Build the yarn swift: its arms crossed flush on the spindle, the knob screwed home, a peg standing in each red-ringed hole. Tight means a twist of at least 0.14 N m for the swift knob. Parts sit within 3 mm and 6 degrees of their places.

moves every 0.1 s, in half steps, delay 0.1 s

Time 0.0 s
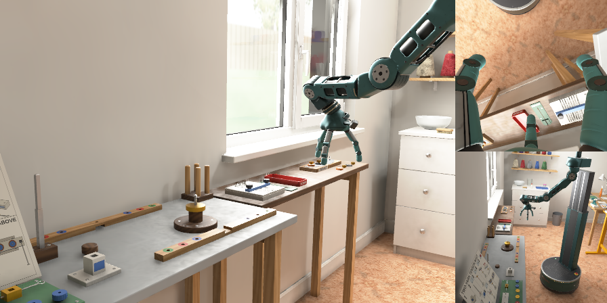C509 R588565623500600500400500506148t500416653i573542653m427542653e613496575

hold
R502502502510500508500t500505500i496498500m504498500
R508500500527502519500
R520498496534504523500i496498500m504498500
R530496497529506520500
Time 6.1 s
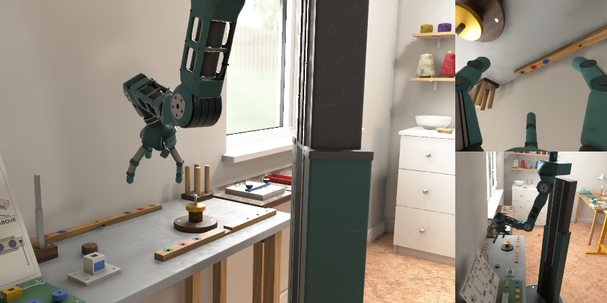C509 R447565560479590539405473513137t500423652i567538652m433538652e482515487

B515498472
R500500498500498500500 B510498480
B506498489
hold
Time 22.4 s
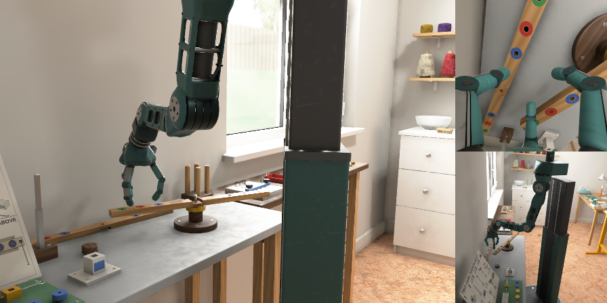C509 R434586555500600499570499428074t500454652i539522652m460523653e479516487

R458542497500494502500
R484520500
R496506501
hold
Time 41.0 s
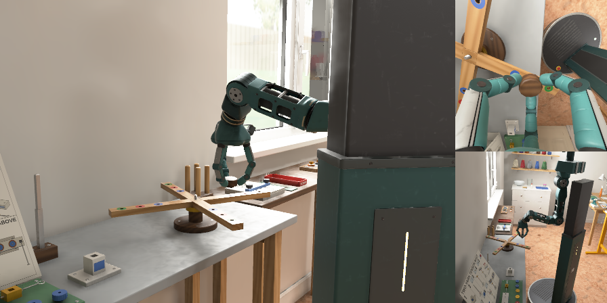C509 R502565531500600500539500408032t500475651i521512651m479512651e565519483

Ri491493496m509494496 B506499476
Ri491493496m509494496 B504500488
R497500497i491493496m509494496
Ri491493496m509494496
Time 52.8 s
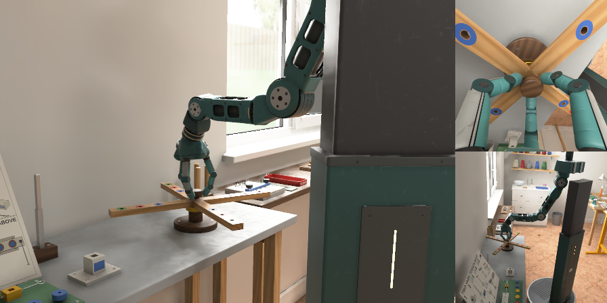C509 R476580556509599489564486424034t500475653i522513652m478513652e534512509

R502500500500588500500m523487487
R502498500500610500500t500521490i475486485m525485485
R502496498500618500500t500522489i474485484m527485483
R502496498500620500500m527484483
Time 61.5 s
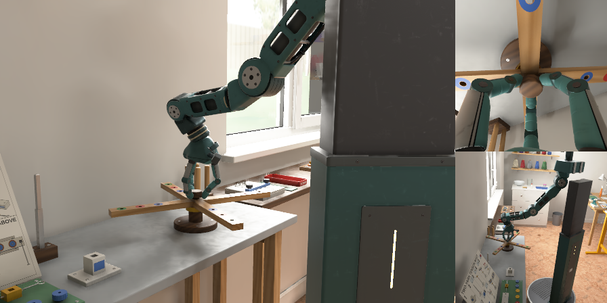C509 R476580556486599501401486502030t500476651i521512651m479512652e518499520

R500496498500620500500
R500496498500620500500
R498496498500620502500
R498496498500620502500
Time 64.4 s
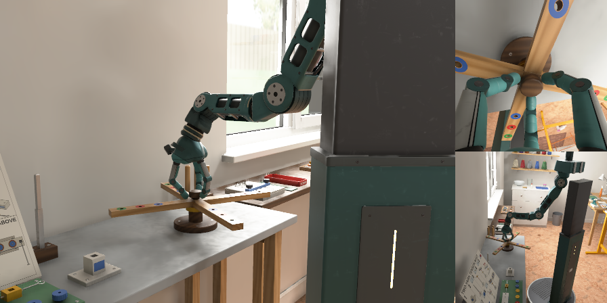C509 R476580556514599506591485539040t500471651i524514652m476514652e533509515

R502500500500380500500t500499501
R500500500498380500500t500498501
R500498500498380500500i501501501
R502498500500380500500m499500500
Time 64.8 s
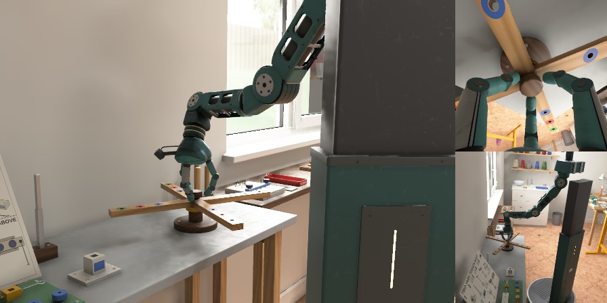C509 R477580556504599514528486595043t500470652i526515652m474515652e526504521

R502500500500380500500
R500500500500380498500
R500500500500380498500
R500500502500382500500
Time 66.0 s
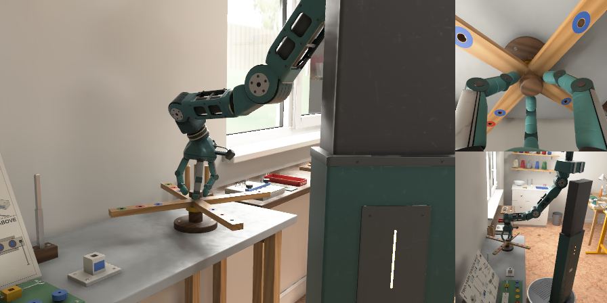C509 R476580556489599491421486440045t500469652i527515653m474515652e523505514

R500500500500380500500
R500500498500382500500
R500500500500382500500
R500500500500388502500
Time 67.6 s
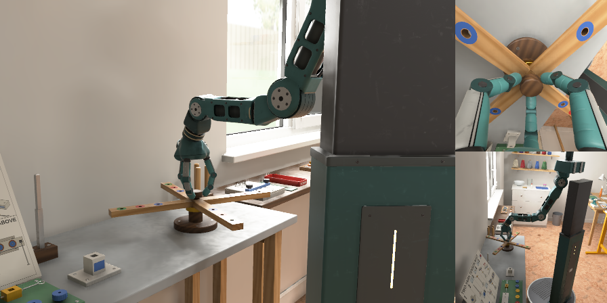C509 R476580556509599490568486428036t500474653i523513653m477513653e535512509

R502500500500574498500t500515493i480488489m520489489
R502500500500602500500i481489490m518490490
R502500500500616500500t500516493i480488489m519489490
R502498500500618500500t500519491i477486486m523487487
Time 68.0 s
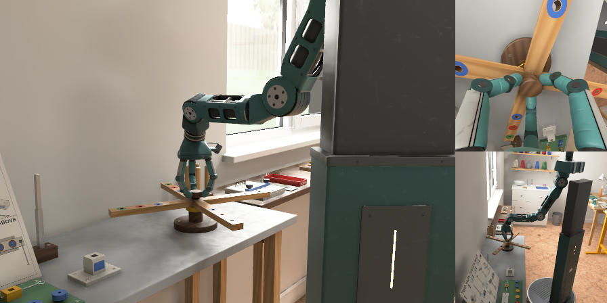C509 R476580556502599486515486402032t500475652i521512652m479512652e532511509

R502498500500620500500t500522489i473485483m526485484
R502498500500620500500m527484483
R500498498500620500500i473484483
R500498498500620500500m528484482
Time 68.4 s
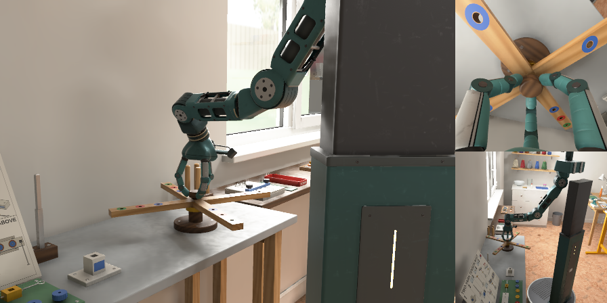C509 R477580556490599489435486425031t500476651i520512652m479512652e525507513

R500498498500620500500t500522489
R500498498500620500500
R500498500498620500500
R498496500498620500500
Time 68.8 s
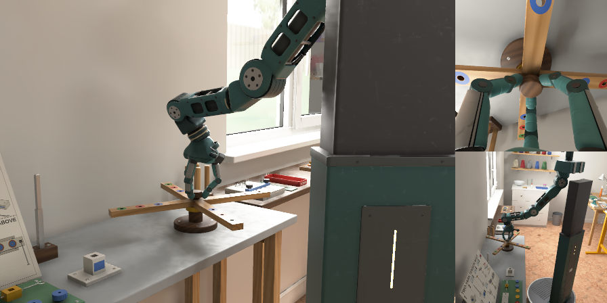C509 R477580556486599501401486502031t500476651i520512652m479512652e519501518

R498496500500620500500
R498498500500620500500
R498498500500620500500
R500496500500620500500
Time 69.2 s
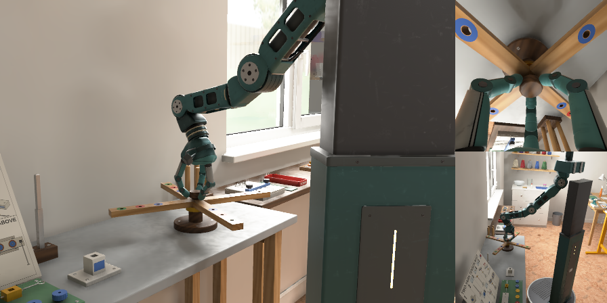C509 R476580556492599511438486577031t500476651i520512652m479512652e518498523

R500496500500620502500
R498498500500620502500
R500498500500620502500
R500496502500620502500
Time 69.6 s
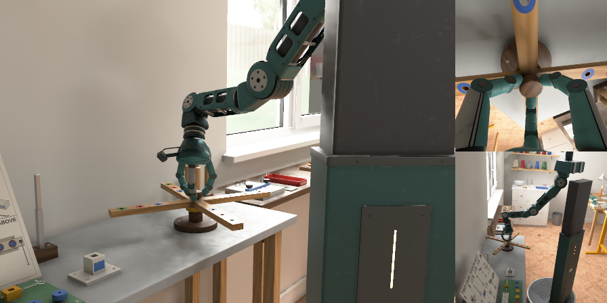C509 R476580556502599514508486599031t500476651i520512652m479512652e524502523

R500496502502620500500
R500498502502620500500
R500496502502620500500
R502496500502620500500
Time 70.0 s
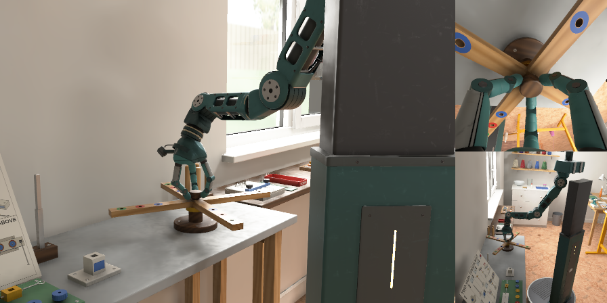C509 R476580556513599506587486548031t500476651i520512652m479512652e531508517

R502496500502620500500
R502496500502614502500
R500496500502590502500
R500496500502560500500
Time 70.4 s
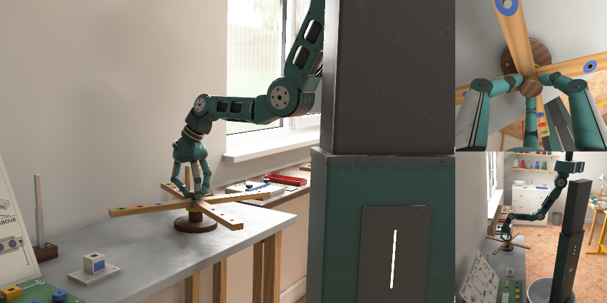C509 R476580556513599495594486468031t500476651i520512652m479512652e535511511

R500496500502530500500
hold
hold
Rt500517492i479488488m522487487
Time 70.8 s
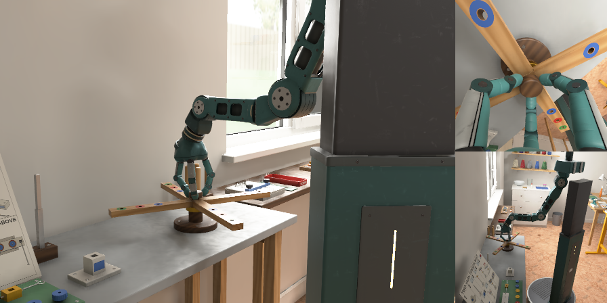C509 R476580556512599493586486450031t500476651i520512652m479512652e536512510

R500496498500496498500t500506498i492496497m508495497
R500496498500480498500t500499500i501500500m499500500
R500496498500460500500t500499500
R500498498500428500500t500499500i501500500m498501500
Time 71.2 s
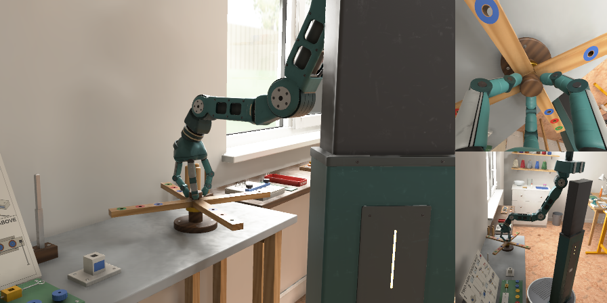C509 R476580556513599494590486459035t500474652i522513652m478513652e535512510

R502500498500400500500t500498499i501500499
R502500498498384500500t500497500i501501499m498501500
R502500500498380500500
R500500500500380500500t500499500
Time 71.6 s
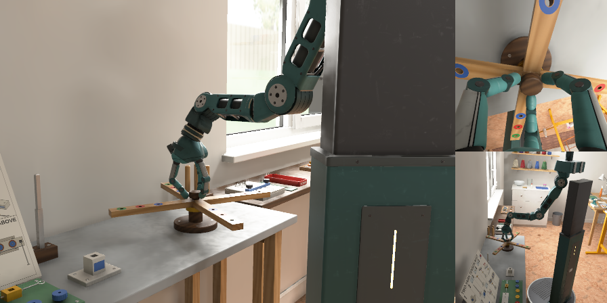C509 R476580556514599503597486519038t500472651i524514652m476514652e534510514

R500502500500380500500i502501500m499501500
R502500500500380500500t500499500
R502498500500380500500i502501501m498501500
R502500500500380500500t500498501
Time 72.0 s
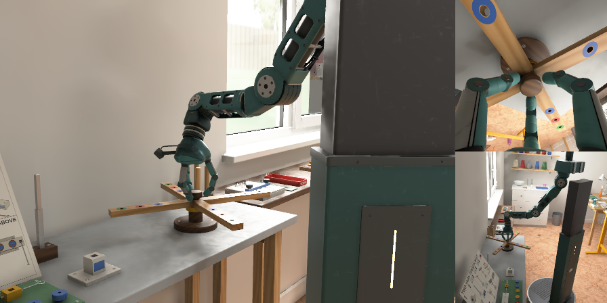C509 R476580556507599513548486587041t500471651i525515652m475515652e528505520

R500500500498380498500
R500500500500380498500
R500498502500382500500
R502498500500380500500
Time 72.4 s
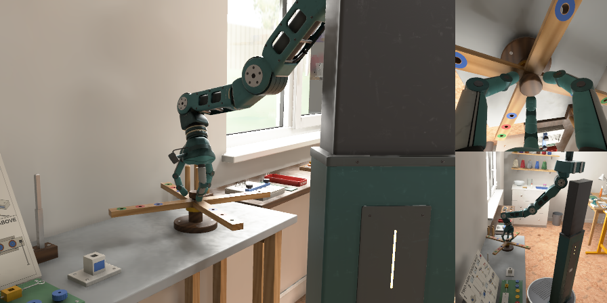C509 R477580556494599513454486588045t500469652i526515653m473515652e521499524

R502498500500380498500
R500500500500380498500
R498500502500380500500
R498500502500380500500
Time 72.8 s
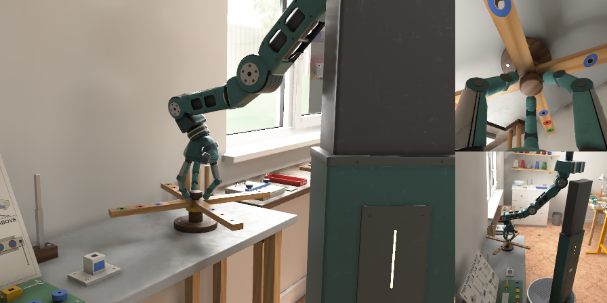C509 R477580556487599503403486522045t500469652i526515653m473515652e518498522

R500500502500380500500
R500500500500380500500
R502500500500382500500
R500500500502380500500
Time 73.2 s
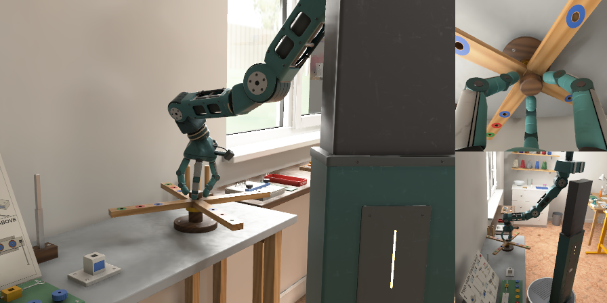C509 R476580556489599491421486440045t500469652i526515653m473515652e521503516

R500500500502380500500
R500500500500380500500
R500500500500382500500
R498500498500382500500
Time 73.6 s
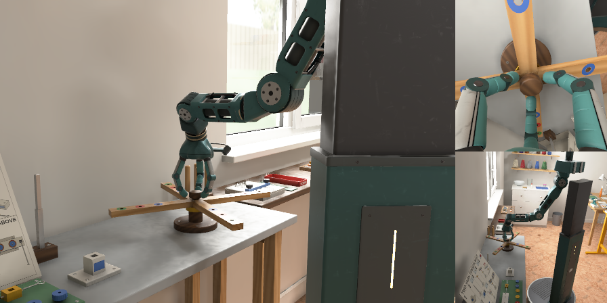C509 R476580556500599485496485401045t500469652i526515653m473515652e529509511

R500500500500388500500
R500500502500410502500
R500500502500440502500
R500500500500468500500
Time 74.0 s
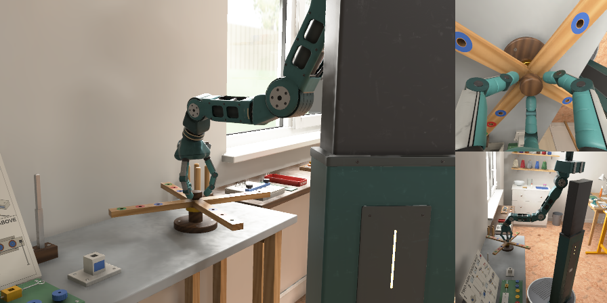C509 R476580556509599489562486423045t500469652i526515653m473515652e534511509

hold
hold
hold
R502500500500502500500t500506500i495497500m504498500
Rt500510500m509495500
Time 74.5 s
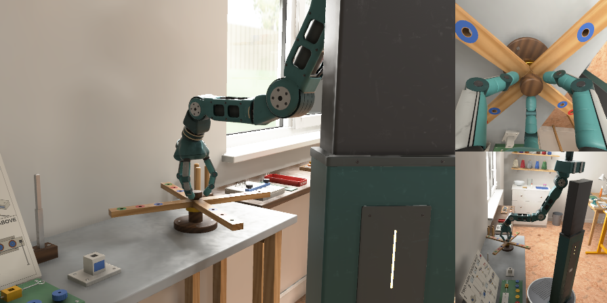C509 R476580556510599490569486429045t500469652i526515653m473515652e535512509

Rt500505500
Rt500501500i495497500m504498500
Rt500506497i493496497m506497497
R500500500500504500500t500516493i482490491m517490491
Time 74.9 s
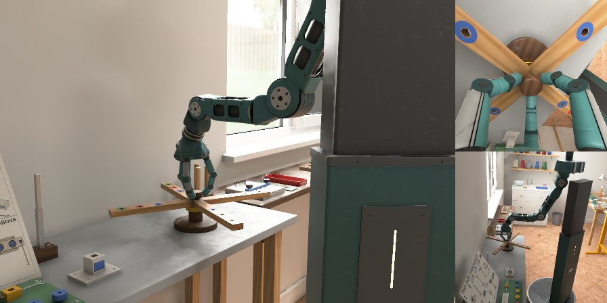C509 R476580556510599490568486428034t500474653i522513653m478513653e535512509

R500500500500520500500t500524489i474485484m526485484
R500500500500540500500t500519492i479488488m521487488
R502498500500574500500
R502498500500602500500
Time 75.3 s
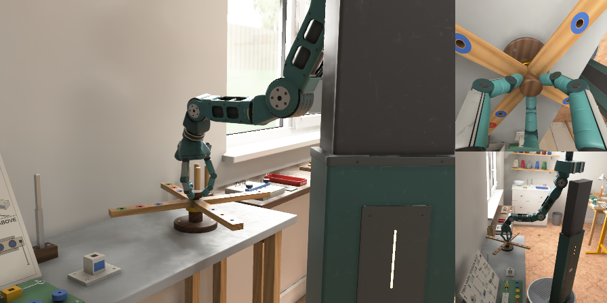C509 R476580556508599488552485416031t500477652i521512652m479512652e534511509

R502498500502616500500t500519491i478487487m523487487
R502498500502620500500t500521490i475485485m525485485
R502498500500622500500t500524488i473484483m528483482
R502498500500624500500i472483482m529483481
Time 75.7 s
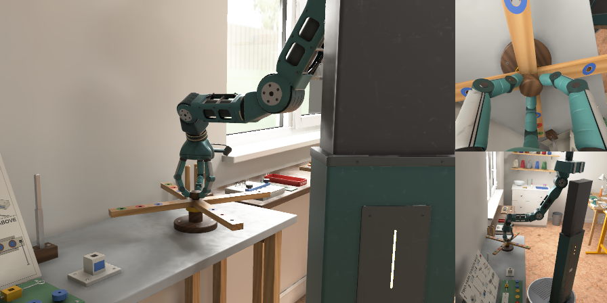C509 R477580556496599486472486405031t500477652i521512652m479512652e529509511

R502498498500624498500t500522489i474485484m526484484
R502498498500622498500t500523488i473484483m528484482
R502498498500622498500t500525488i471483482m528483482
R501498496500624500500i470482481m527484483
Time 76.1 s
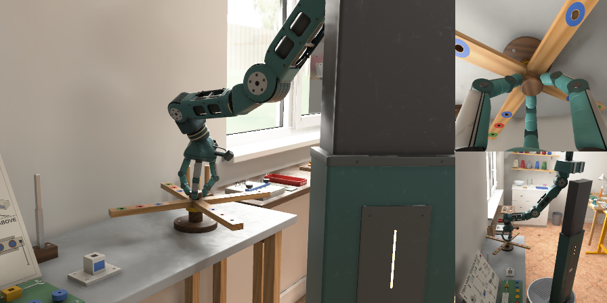C509 R476580556487599493414486451031t500476652i522513652m480511652e522503516

R499498496500624500500
R501498496498616500500
R501498496498594500500
R497498497498566500500
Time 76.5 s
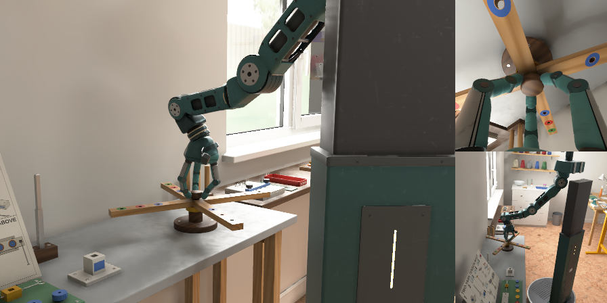C509 R477580556488599506410486541031t500477652i521512652m479512652e518498522

R498498500498534500500i471482481m529483481
R498498502500514500500
hold
hold
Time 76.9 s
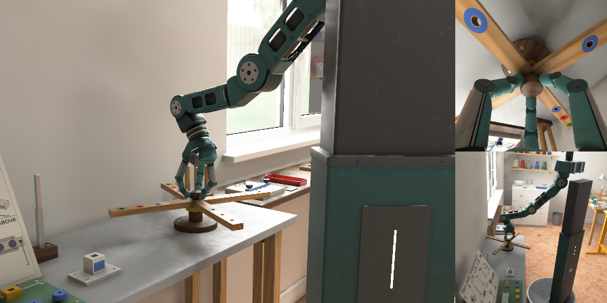C509 R477580555489599508420487559030t500478652i520512651m478513652e518498523

Rt500517491i478487488m524486486
R498498502500504500500t500506498i492495497m509495497
Rt500499500i501500500m499500500
R500498502m499501500
Rt500500499i501501500m498501500
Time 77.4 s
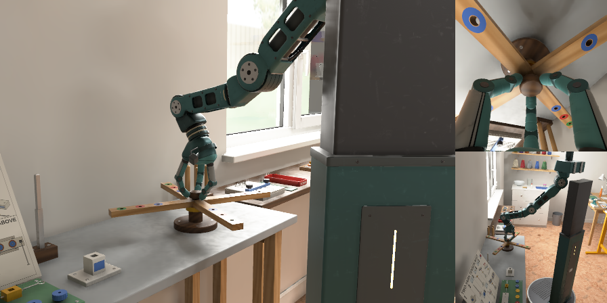C509 R477580556489599509421486559034t500475653i522513652m477513653e517497523

R500500500500502502500t500499499i501501500m498501500
R502494500508502510500t500496499i503502500m496502500
R504486499517500521500t500495500i504503500m498501500
R516474498522498526500i503502500
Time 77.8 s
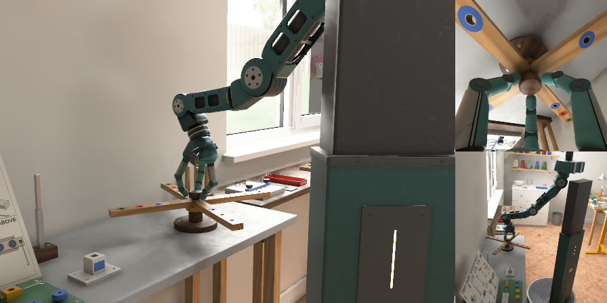C509 R476579556485598513422480560040t500471652i524514652m475515653e520500521

R531464499523498528500t500498500i501501500
R550456503527494527500t500500499
R570454511530488522500t500501500
R583458524528476506500
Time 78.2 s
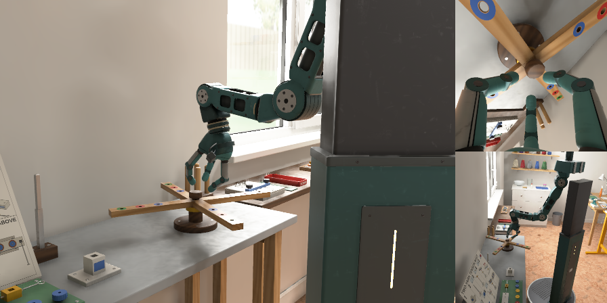C509 R484571557466589528427455551044t500469652i526515652m474515653e538513509

R587468542526460486500
R583480561516442464500
R577492577504424444500
R575496586494414438500
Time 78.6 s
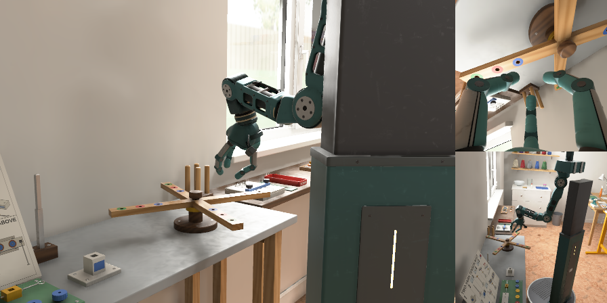C509 R502565566468590530409462517043t500470653i526515652m474515653e549517503

R577498585489410441500
R578500575487418452500
R577498561486430466500
R565498543486448476500
